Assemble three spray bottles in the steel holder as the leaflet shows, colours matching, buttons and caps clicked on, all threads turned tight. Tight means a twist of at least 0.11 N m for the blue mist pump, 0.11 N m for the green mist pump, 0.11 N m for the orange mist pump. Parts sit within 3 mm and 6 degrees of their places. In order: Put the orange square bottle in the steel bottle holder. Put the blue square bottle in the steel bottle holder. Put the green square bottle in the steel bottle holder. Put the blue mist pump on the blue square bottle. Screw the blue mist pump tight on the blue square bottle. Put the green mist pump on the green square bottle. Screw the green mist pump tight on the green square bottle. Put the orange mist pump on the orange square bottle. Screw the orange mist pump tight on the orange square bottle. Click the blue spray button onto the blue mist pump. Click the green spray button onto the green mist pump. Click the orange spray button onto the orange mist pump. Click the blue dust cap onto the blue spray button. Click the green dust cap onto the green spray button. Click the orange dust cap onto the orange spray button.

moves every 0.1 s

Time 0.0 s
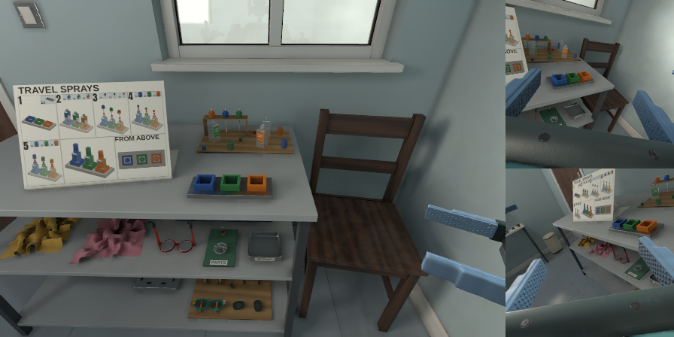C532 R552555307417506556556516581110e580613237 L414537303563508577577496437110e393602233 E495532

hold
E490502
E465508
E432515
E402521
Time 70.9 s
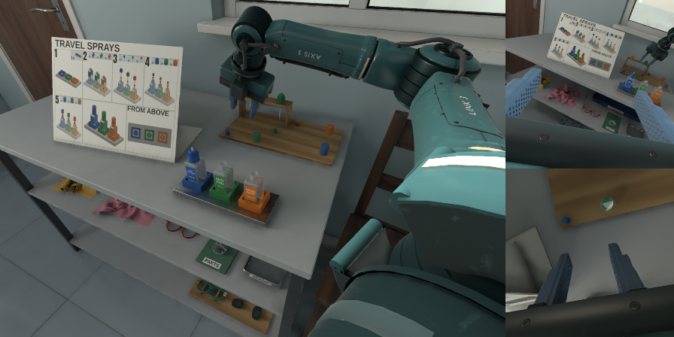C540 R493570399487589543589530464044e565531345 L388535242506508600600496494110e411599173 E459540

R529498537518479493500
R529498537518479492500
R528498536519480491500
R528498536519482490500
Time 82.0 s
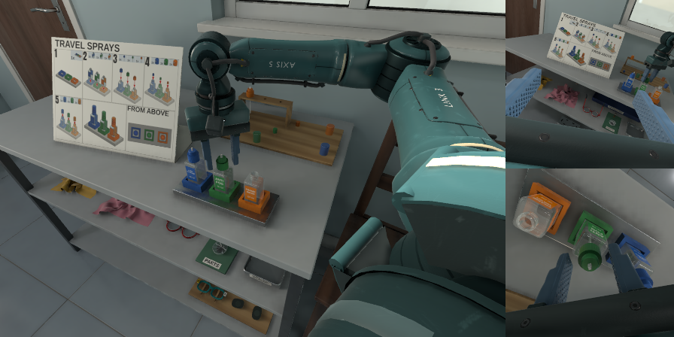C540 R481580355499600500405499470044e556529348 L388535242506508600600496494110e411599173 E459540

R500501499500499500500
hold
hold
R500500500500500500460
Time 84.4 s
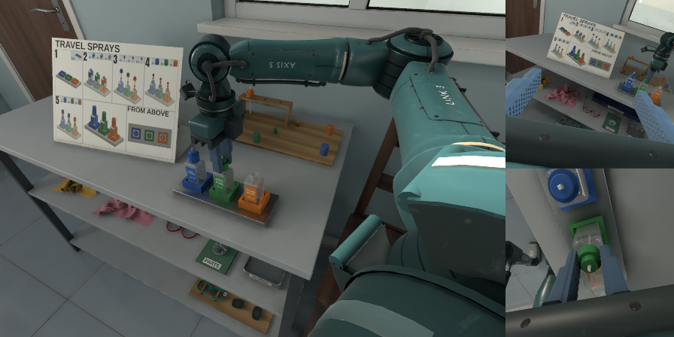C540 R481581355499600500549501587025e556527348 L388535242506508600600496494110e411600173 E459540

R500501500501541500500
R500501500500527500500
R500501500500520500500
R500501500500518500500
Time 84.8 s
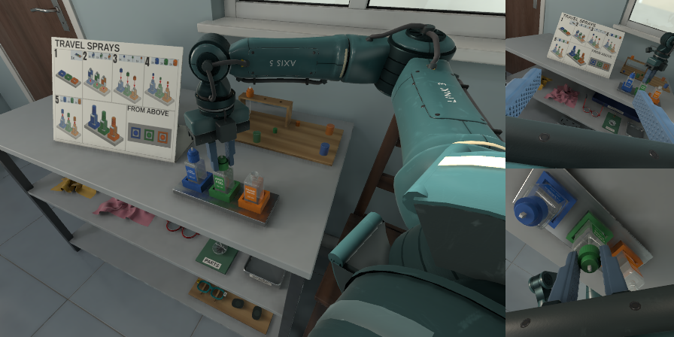C540 R481581355499600500588501547025e556526348 L388535242506508600600496494110e411599173 E459540

R500501500500518500500
R500501500500518500500
R500501500500518500500
R500501500500518500500
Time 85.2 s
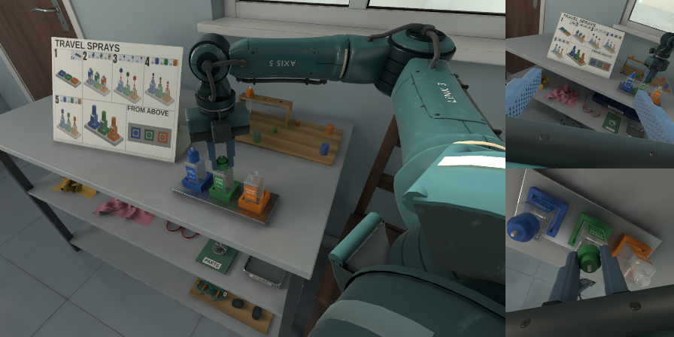C540 R481581355499600500597501522025e556526348 L388535242506508600600496494110e411599173 E459540

R500501500500518500500
R500501500500518500500e501495499
R500501500500518500500
R500501500500518500500
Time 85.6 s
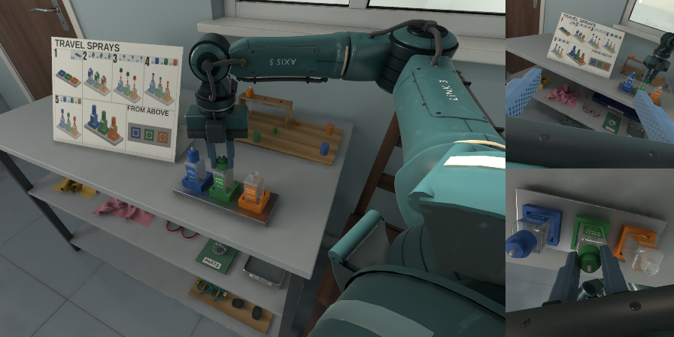C540 R481580355499600500600501496025e556525348 L388535242506508600600496494110e411599173 E459540

R500501500500518500500
R500501500500519500500
R500501500500518500500
R500501500500518500500
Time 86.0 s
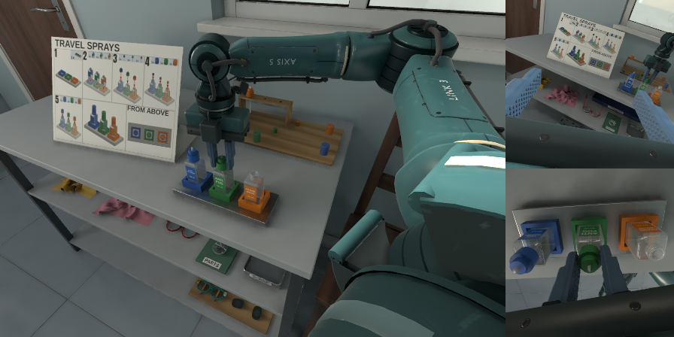C540 R481580355499600500595501470025e556525348 L388535242506508600600496494110e411599173 E459540

R500501500500518500500
R500501500500518500500
R500501500500518500500
R500501500500518500500
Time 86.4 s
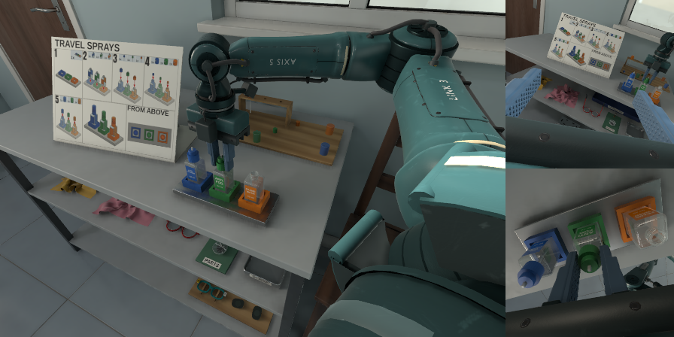C540 R481580355499600500584501446025e556525348 L388535242506508600600496494110e411599173 E459540

R500501500500518500500
R500501500500518500500
R500501500500518500500
R500501500500521500500
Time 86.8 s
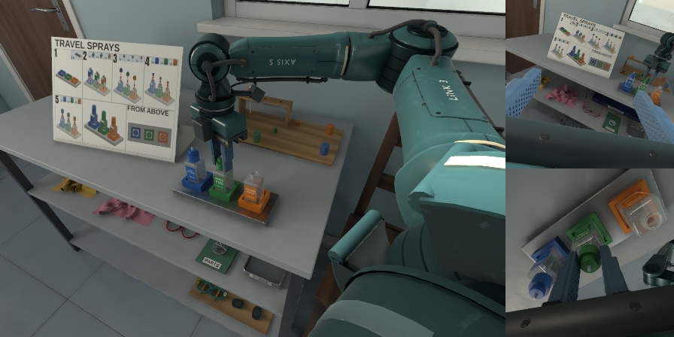C540 R481581355499600501567501426025e556525348 L388535242506508600600496494110e411599173 E459540

R500501500500533500500e501495499
R500501500500543500500
R500501500500531500500
R500501500500513500500
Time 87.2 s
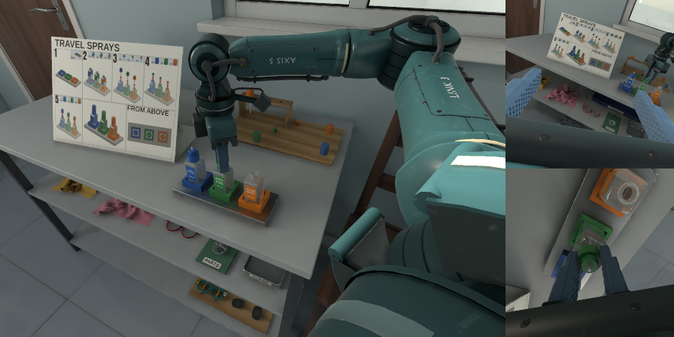C540 R481580355499600501528501404025e556524347 L388535242506508600600496494110e411599173 E459540

hold
hold
R500501500500499500510
hold
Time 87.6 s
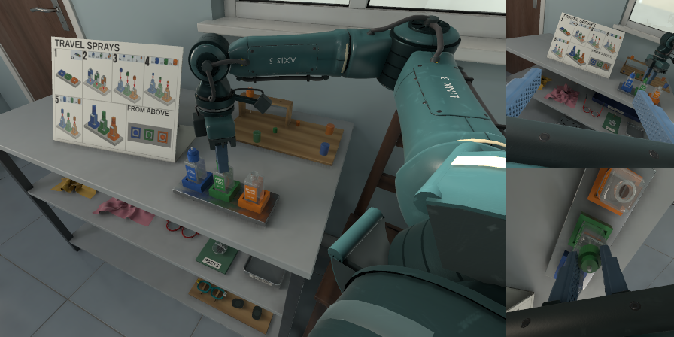C540 R481581355499600501523501403026e556524347 L388535242506508600600496494110e411599173 E459540

hold
hold
R500499501500497500500
R500499501500478500500
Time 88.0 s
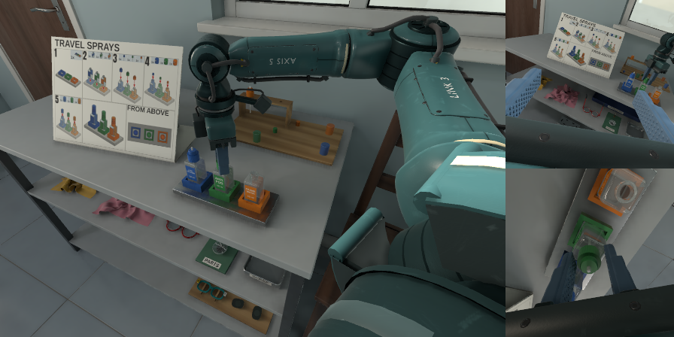C540 R481581355499600501525501403035e556524347 L388535242506508600600496494110e411599173 E459540

R500500500500458500500
R500500500500447500500
R500500500500445500500
R500500500500445499500e501499500
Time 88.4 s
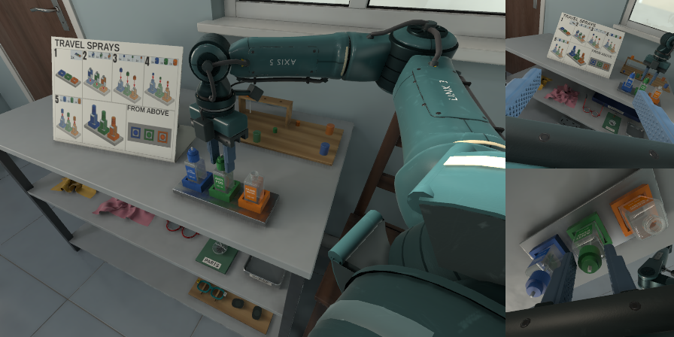C540 R481581355499600500580501441035e556525348 L388535242506508600600496494110e411599173 E459540

R500500500500445500500
R500500500500445500500
R500500500500444500500
R500500500500445500500
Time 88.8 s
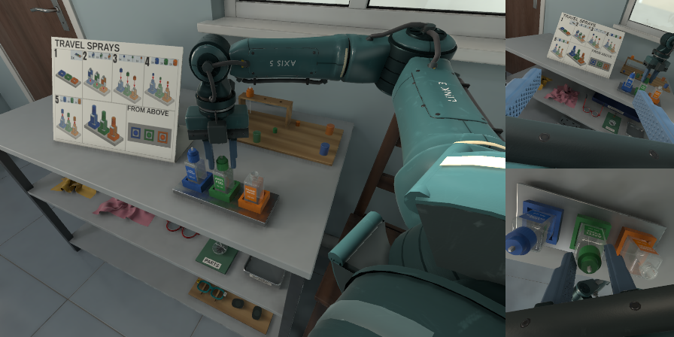C540 R481581355499600500599501516035e556526348 L388535242506508600600496494110e411599173 E459540

R500500500500445500500e500500500
R500500500500445500500
R500500500500444500500
R500500500500445500500
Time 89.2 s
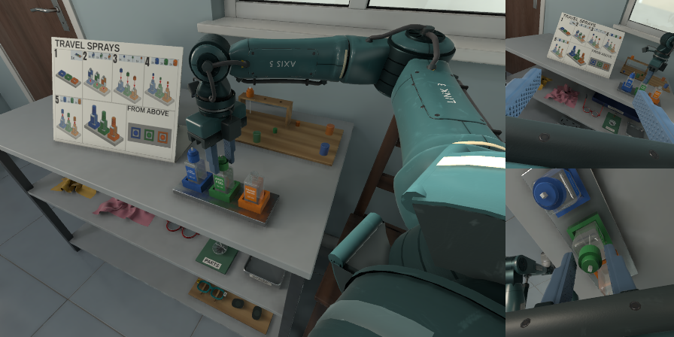C540 R481581355499600500557501582035e556527348 L388535242506508600600496494110e411599173 E459540

R500500500500445500500
R500500500500445500500e499499500
R500500500500445500500
R500500500500445500500
